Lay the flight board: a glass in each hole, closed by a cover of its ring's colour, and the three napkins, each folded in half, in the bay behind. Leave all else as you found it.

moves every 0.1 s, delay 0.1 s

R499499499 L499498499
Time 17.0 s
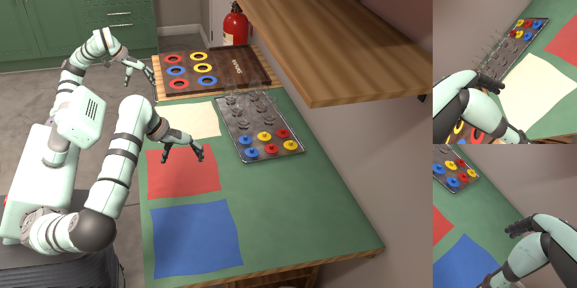C540 R475668440500600500599500515081t513490603i518589604m503590605e434651368 L426681558500600500401500484081t513510603i518411604m503410605e354681588

hold
R498500501502500501500
R497502505504501502500
R497504509507502503500e503502501
R496506513510502505500e503503501
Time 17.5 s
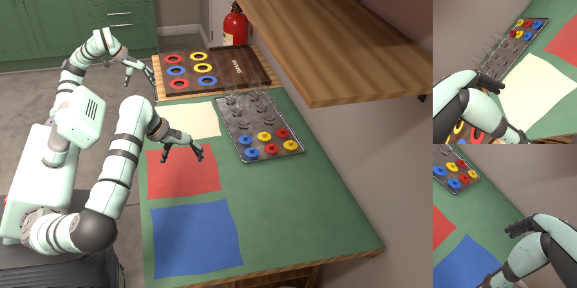C540 R474669442498600504599502514081t513490603i518589604m503590605e435652368 L426681558500600500401500484081t513510603i518411604m503410605e354681588

R493507516513503507500e505505501
R491508520515504510500e506506501
R488508523518506513500e507507501
R486509526521508516500e508509501
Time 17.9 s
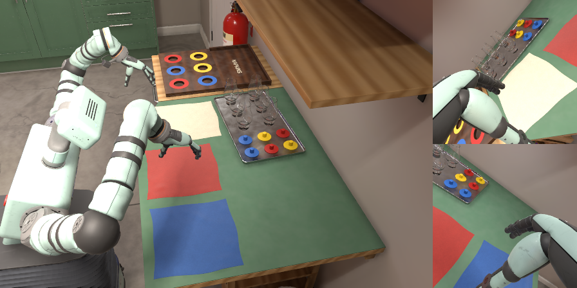C540 R471673451486596525599512510081t513490603i518589604m503590605e436654368 L426681558500600500401500484081t513510603i518411604m503410605e354681588

R483508529523509520500e508509501
R481505530525511525500e508510500
R479501531526514530500e509511500
R478498531527516535500e509512500
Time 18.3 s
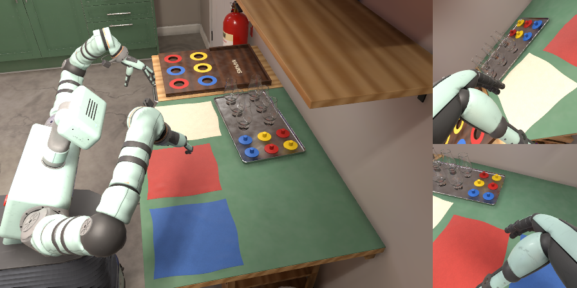C540 R463676466465572560591541504081t513490603i518589604m503590605e440657369 L426681558500600500401500484081t513510603i518411604m503410605e354681588

R478494530527518541500e509513499
R481489527526520547500e510515500
R485485524524522553500e509515499
R490484521522523559500e509515500
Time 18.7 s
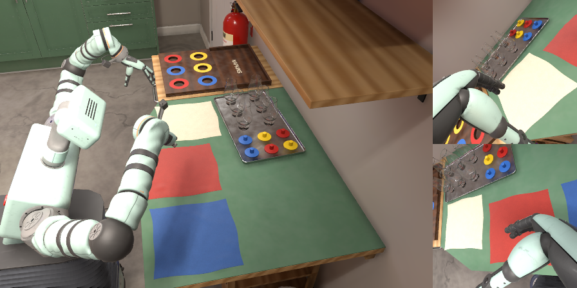C540 R454671480459514590549587509081t513490603i518589604m503590605e443662368 L426681558500600500401500484081t513510603i518411604m503410605e354681588

R497483517520523565500e509516499
R505483512518523569500
R512485509516522573500
R519489506516520576500
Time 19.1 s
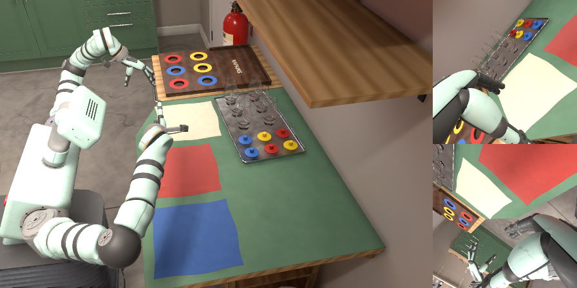C540 R456663488508466594461586534081t513490603i518589604m503590605e446668368 L426681558500600500401500484081t513510603i518411604m503410605e354681588

R526493504517520579500
R531498503517521580500
R535504502518522579500
R536510500518524576500e510509512
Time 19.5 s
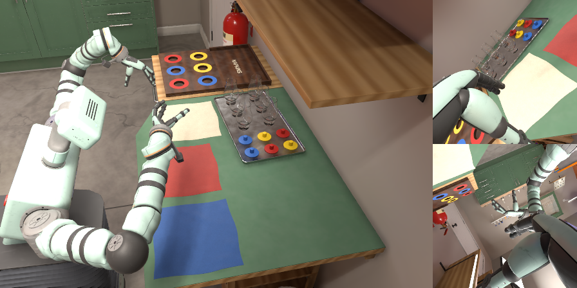C540 R471662489567493573426491567081t513490603i518589604m503590605e450673370 L426681558500600500401500484081t513510603i518411604m503410605e354681588

R533518498516525569500e508503513
R526525496513527562500
R520532494509528556500
R512536491506528550500
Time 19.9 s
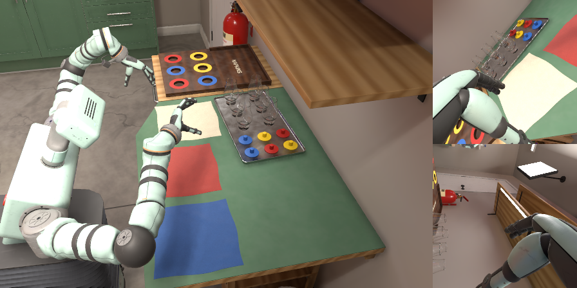C540 R484674488568553550501431572081t513490603i518589604m503590605e452674376 L426681558500600500401500484081t513510603i518411604m503410605e354681588

R503538488503529544500e506499517
R495537485499528539500e506501516
R490534483496526534500e505500515
R486529482494523528500e503498514
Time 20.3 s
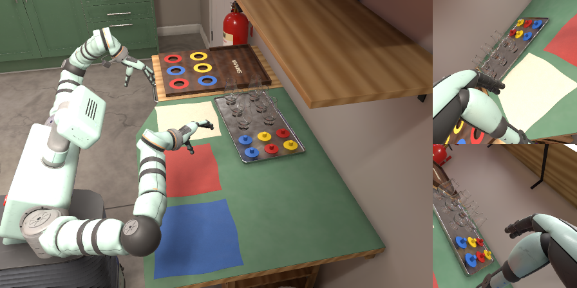C540 R484692482538588530570452553081t513490603i518589604m503590605e454673382 L426681558500600500401500484081t513510603i518411604m503410605e354681588

R484524482493521523500e503498513
R484520483492519519500e503500513
R485517485492516515500e503500512
R486511486492513511500e502500510
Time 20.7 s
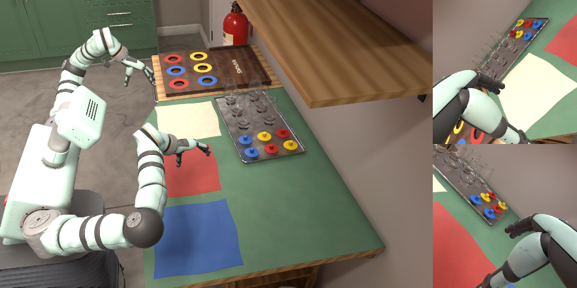C540 R477704474513598513594484531081t513490603i518589604m503590605e455672387 L426681558500600500401500484081t513510603i518411604m503410605e354681588

R487508488492510509500e502500509
R489505490494507506500e501500507
R492503492495505504500e502502505
R495501495497503503500e501501504
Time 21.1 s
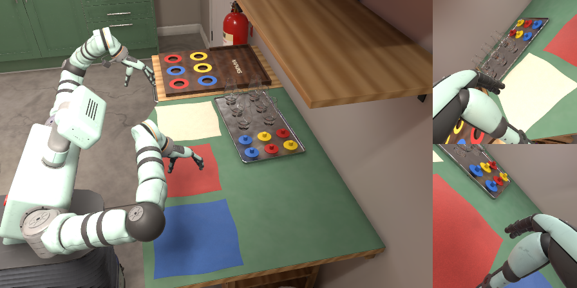C540 R472708469502600502598497518081t513490603i518589604m503590605e455672389 L426681558500600500401500484081t513510603i518411604m503410605e354681588

R498500497498502502500e501501503
hold
hold
hold
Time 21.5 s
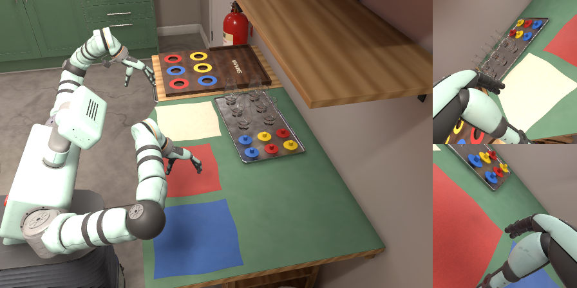C540 R471708468500600500599500515081t513490603i518589604m503590605e455672390 L426681558500600500401500484081t513510603i518411604m503410605e355681588

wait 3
R498497499
R498497498
hold
hold
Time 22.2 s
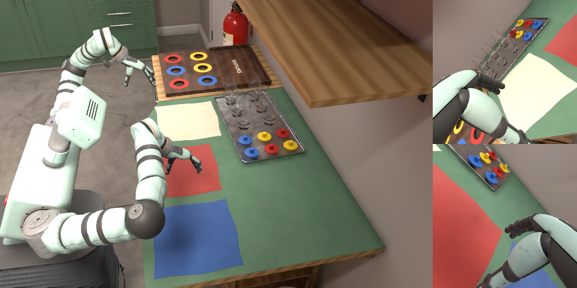C540 R471708468500600500599501515081t513490603i518589604m503590605e455671390 L426681558500600500401500484081t513510603i518411604m503410605e355681588

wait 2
L499499499
L500501500499499500500
L500502502499498499500
L501504503499497499500e502506502
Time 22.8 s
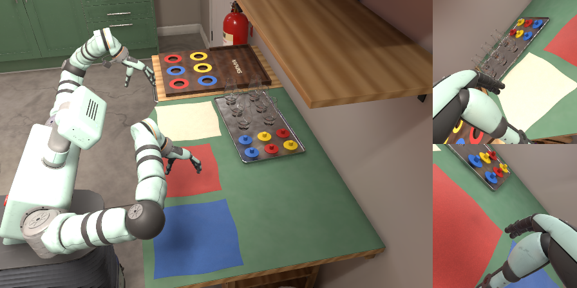C540 R471708468500600500599501515081t513490603i518589604m503590605e455671390 L427682559500600499401500483081t513510603i518411604m503410605e354682588

L502505503498496500500e504508503
L503507503497496500500e503509503
L503509504497496499500e503511503
L505510504496496499500e504511503
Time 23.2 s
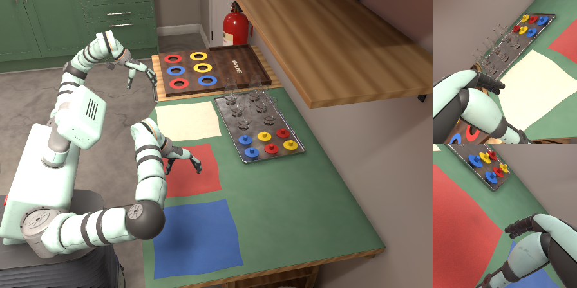C540 R471708468500600500599501515081t513490603i518589604m503590605e455671390 L428686561501600495403500477081t513510603i518411604m503410605e355687590

L507511503495496500500e506511503
L508513501495496500500e508512503
L510515499495496500500e511516504
R499498499 L512515497495497500500e512516504
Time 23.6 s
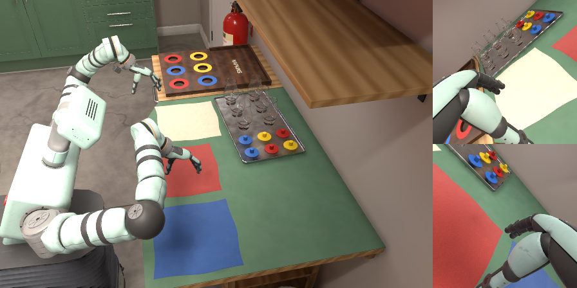C540 R471708468500600500599500515081t513490603i518589604m503590605e455671390 L432692562502599487404498471081t513510603i518411604m503410605e358693591

L515516494495498500500e517515503
L517516490495499500500e519515503
L519515486495500500500e522513502
Re503504501 L520514483495501500500e525512501
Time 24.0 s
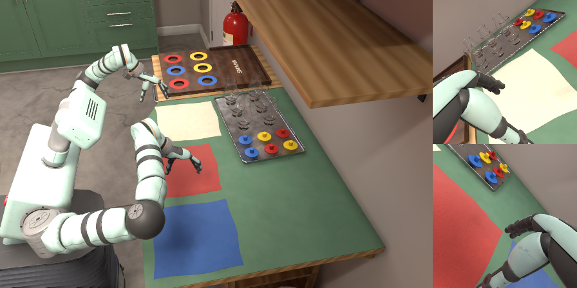C540 R471708468500600500599500515081t513490603i518589604m503590605e455671390 L440700557501598479405495470081t513510603i518411604m503410605e366699592

Re503504501 L520513479496502501500e528510499
L520511475498503501500e530507498
L520509471499503500500e530503497
L519507469500504500500e533501495
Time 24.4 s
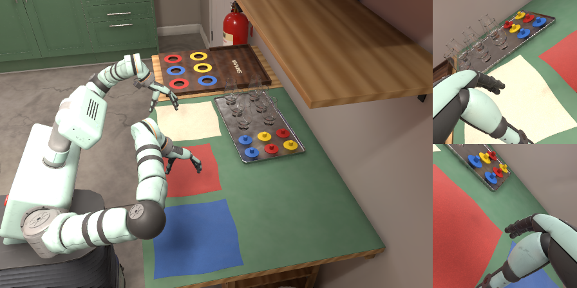C540 R471707468500600500599500515081t513490603i518589604m503590605e455671390 L450706547499597475404492473081t513510603i518411604m503410605e378701591

L518506469501504500500e533500494
L516503469502504500500e531493492
L513501469504504500500e530490491
L510500470505504499500e527489491
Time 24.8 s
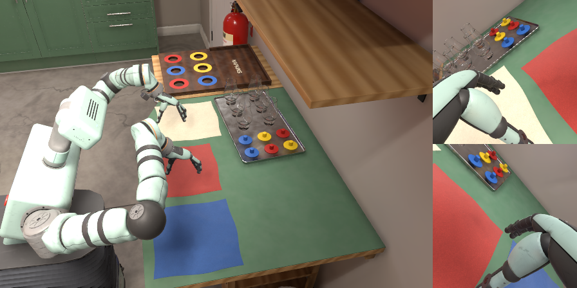C540 R471708468500600499599501515081t513490603i518589604m503590605e455671390 L457708534496598479403492479081t513510603i518411604m503410605e391697588

L509500473505504499500e524487490
L508499476505503499500e520486491
L505498479506503499500e518484490
L504498482506502499500e516485490
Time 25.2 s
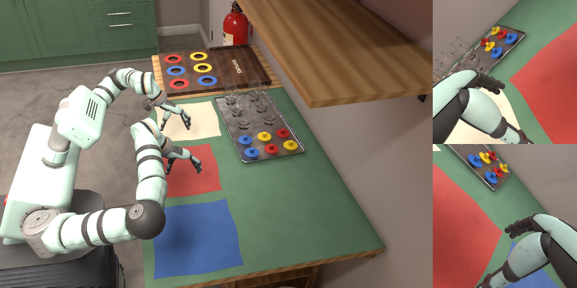C540 R471708468500600499599501515081t513490603i518589604m503590605e455671390 L461709523496599488402495483081t513510603i518411604m503410605e400689583

L503497485505501498500e512485491
L502496489505501498500e509485492
L501497492505501499500e508490494
L501497493504500498500e507491495
